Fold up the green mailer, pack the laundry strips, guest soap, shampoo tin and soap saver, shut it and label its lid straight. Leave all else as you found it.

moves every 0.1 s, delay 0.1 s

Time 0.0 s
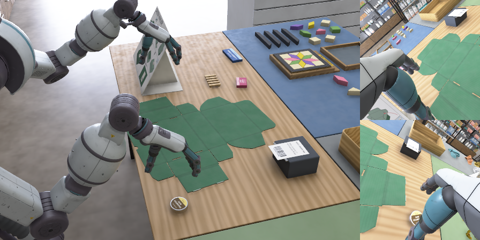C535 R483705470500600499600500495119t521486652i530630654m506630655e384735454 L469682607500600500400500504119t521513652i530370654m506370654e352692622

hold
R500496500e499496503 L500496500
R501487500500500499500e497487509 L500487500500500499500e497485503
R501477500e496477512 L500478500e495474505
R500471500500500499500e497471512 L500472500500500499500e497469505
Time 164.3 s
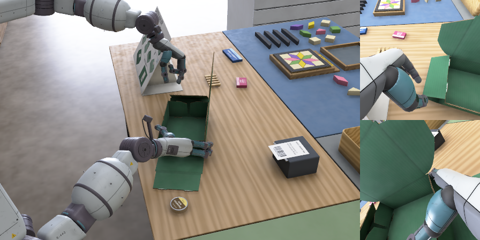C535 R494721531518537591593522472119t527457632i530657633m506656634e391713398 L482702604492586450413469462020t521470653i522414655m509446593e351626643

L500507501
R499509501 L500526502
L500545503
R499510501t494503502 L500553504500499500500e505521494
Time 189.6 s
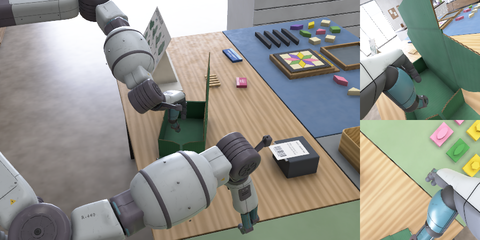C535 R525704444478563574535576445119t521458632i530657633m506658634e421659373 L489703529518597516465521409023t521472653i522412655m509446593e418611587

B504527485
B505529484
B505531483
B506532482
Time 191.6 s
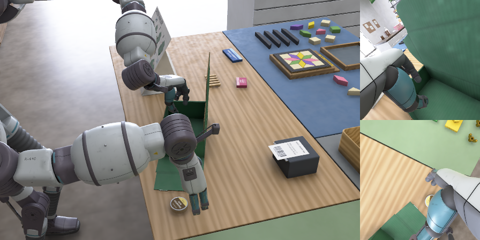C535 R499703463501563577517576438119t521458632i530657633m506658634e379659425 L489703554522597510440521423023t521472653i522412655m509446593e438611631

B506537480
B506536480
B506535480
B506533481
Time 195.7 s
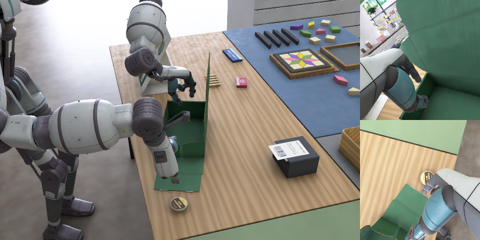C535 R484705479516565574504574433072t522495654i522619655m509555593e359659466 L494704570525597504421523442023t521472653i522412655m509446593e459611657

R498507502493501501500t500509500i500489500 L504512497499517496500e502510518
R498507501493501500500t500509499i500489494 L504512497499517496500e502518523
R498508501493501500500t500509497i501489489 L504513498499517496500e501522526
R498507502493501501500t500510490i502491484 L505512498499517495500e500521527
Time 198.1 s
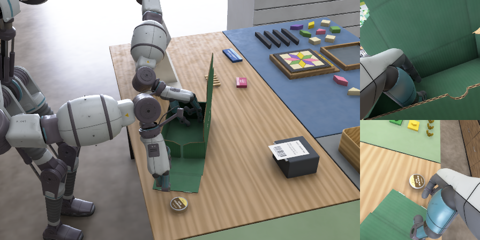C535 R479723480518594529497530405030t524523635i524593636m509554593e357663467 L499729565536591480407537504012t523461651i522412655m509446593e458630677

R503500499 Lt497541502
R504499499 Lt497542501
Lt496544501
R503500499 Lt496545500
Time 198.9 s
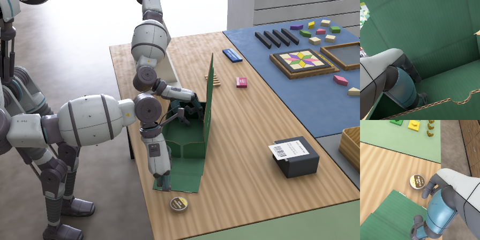C535 R479722480518594529497530405030t524523635i524593636m509554593e358663467 L500728565536591480407538504017t522466652i522412655m509446593e458630677

R501526504500504500500 Lt496545499
R501528505500503501500 Lt496544499
R503521504 Lt496543499
R503511505
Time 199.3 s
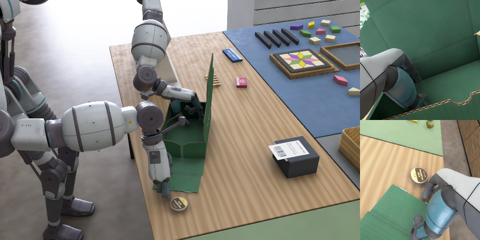C535 R479732482518594529493530405030t524523635i524593636m509554593e358667470 L500728565536591480407538504018t522467652i522412655m509446593e458630677

R502505507e501500500 Lt496542499
R503505508501500500500 Lt497541499
R503505508i499502502 Lt497540500
Lt497539500
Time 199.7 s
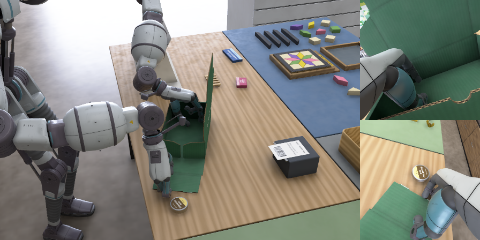C535 R479733484519594528492529405031t524523635i524594635m509554593e359668471 L500728566536591480407538504017t522467651i522412655m509446593e458630677

Lt497538501
R502506504i500498502 Lt497537501
Lt497536501
Ri500497501 Lt497535501
R502503504503499500500i500496501
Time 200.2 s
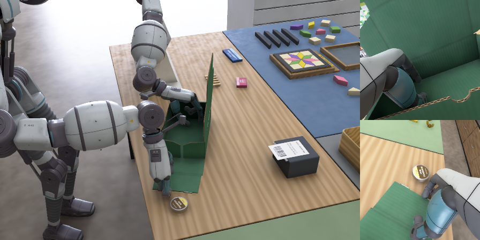C535 R480732484519594527492529405032t524523635i524596637m509554593e359668471 L500729566536591480407538504016t523466651i522412655m509446593e458630677

R503495505505499500500 Lt498534502
R503486506508499499500i500495500 Lt498533502
R503480506510498499500i501492499 Lt498533502
R503478508511498499500i501490498
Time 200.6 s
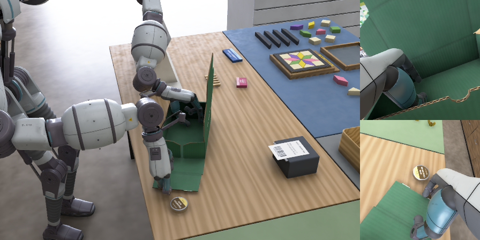C535 R480728485520592534494535407034t524523635i523600639m509554593e359667470 L500729565536591480407537504016t522466650i522412655m509446593e458630677

R503477512512498499500i502488498
R504478515513497498500i502487497 Lt499533502
R505481518513497498500i502487497e498495497
R505488517511498499500
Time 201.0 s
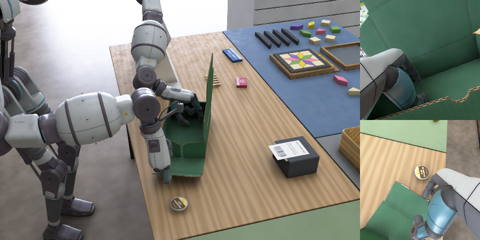C535 R480717489520585548497550413030t524523635i524593636m509554593e357664468 L500729566536591480407538504017t522466650i522412655m509446593e458630677

R504496511i500495500
R502501502503499500500i499504501 Lt500532503
Ri499507502
Lt499531503
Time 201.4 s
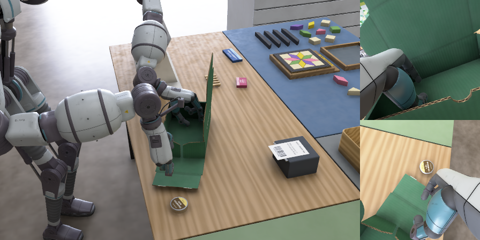C535 R481714494520581555499556417028t524523635i525588636m509554593e357663468 L500729566536591480407537504018t523467650i522412655m509446593e458630677

hold
Lt499530502
R501503500i500501500
R500504499
hold
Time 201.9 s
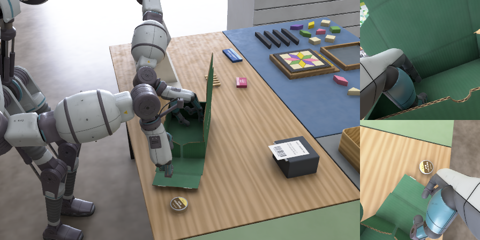C535 R481714494520581555499556417030t524523635i524593637m509554593e357663467 L500729566536591480407537504017t523467649i522412655m509446593e458630677

R501502499
Lt499530503
hold
Lt500529503
hold
hold
Lt500528503
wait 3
Lt500527504
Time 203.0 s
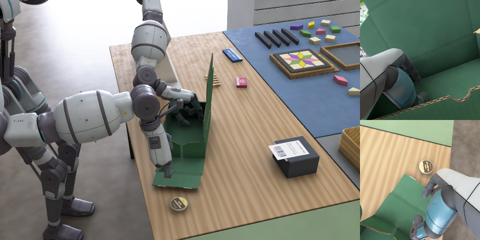C535 R481714493520581555499556417031t524523635i524594637m509554593e356663467 L500729566536591480407537504017t523466649i522412655m509446593e458630677

hold
hold
hold
R497511479500500501500 Lt499529503
R494523461501500502500 Lt499531503
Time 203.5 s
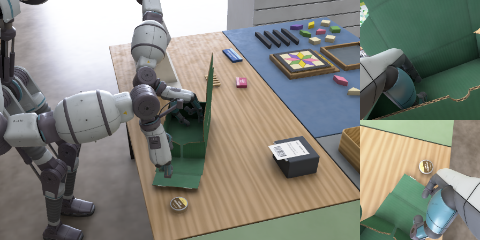C535 R480715493520581555499556417031t524523635i524593637m509554593e356663467 L500729566536591480407537504016t523465650i522412655m509446593e458630677

R494537464 Lt498531503
R497546481502500500500
R501533499502500500500
R503511510502500500500 Lt499532504
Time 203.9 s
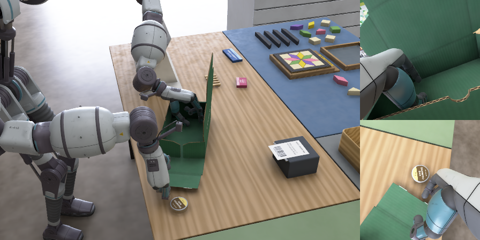C535 R478728481518580557498558419031t524523635i524594637m509554593e353665467 L500729566536591480407537504016t522466649i522412655m509446593e458630677

R504507518503500500500
R504505519504500500500e502503502
R505495518507499499500i500502501 Lt498534503
R505484517511498499500i499502501 Lt498536503
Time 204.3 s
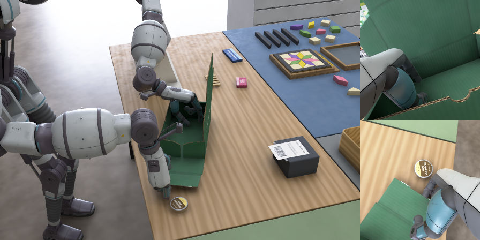C535 R479729486519579558498559419030t524523635i524592636m509554593e354666468 L500729566536591480407538504016t522465650i522412655m509446593e458630677

R505476519512498499500
R506475522511499499500 Lt500537502
R506477523510499499500i500496500 Lt500538502
R507477523509498498500m500500502 Lt500539501
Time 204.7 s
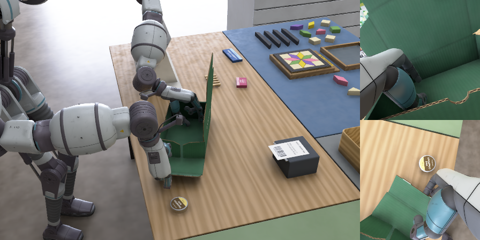C535 R480718492519571568500569428033t524523635i523598637m509554592e354665468 L500728565536591480407538504016t521466651i522412655m509446593e458630677

R506476521508498499500i501495499 Lt499540501
R506476521508499499500
R507479526507499499500
R508482532506499499500i500498500 L496518500
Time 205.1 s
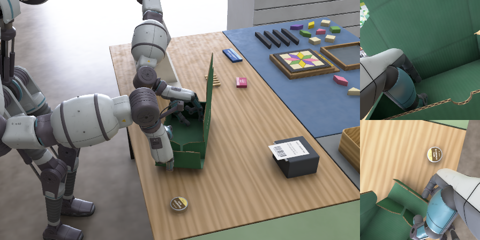C535 R481707502519562576503577436030t524523635i524593636m509554593e356665468 L500728566536591480407537504018t522467651i522412655m509446593e458630677

R509485536506499500500
R509489537505499500500i500500501e512505506 Lt498538501
R509494539
R508497532i500502501
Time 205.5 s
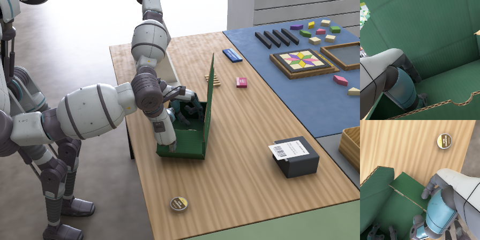C535 R484699517518556581504582442029t524523635i524591636m509554593e360667471 L500728566536591480407538504018t522468651i522412655m509446593e458630677

R502500500 Lt498539500
R495503464499500500500i499503501 Lt498540500
R492509446
R491517446499500501500
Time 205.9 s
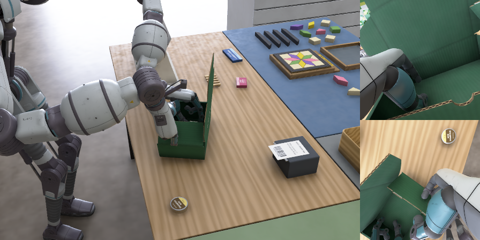C535 R484698518518557580505581442030t524523635i524592637m509554593e361667471 L500728566536591480407537504019t523469651i522412655m509446593e458630677

R493523449i500501500
R494524452499501500500 Lt499538501
R497520455497501500500i500500499
R501514456495502501500 Lt499537501
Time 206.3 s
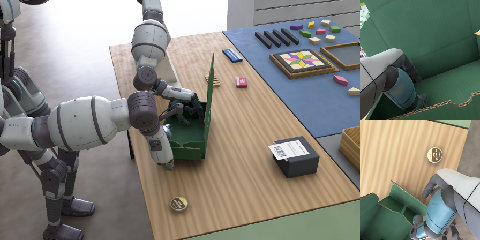C535 R480707496518557580504581441031t524523635i524594637m509554593e354665467 L500728566536591480407537504019t522469651i522412655m509446593e458630677

R503512457495503501500 Lt499536500
R503513459495503501500e503492497 Lt499535500
R504513459495502501500 Lt499534501
R503511462495502501500 Lt500533502
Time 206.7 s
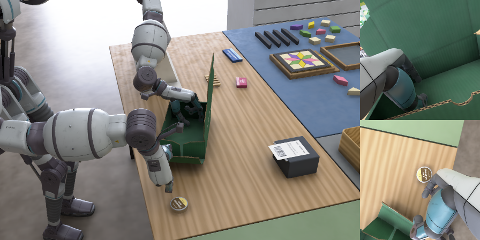C535 R481712477520562576502577436031t524523635i524594636m509554593e355662466 L500729566536591480407537504019t522468650i522412655m509446593e458630677

R502509477 Lt499532502
R502504491498501500500 Lt499531502
Lt500531502
R501502500 Lt500530502
